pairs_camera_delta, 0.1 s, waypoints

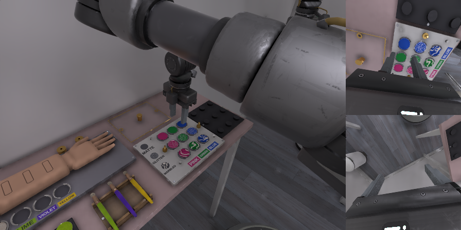R 466 -258 800, -2 78 63, -89 27 -37, 110. L 19 5 716, -2 78 63, 69 47 -55, 43. Base. Camera 521, 2 -78 -63

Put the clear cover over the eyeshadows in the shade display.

R: position x=+0 y=+0 z=+0 | L: position x=-71 y=-18 z=+18 rotation rx=+0.2 ry=-0.2 rz=-0.1 | base forward=+0 left=+0 turn_left=+0.0
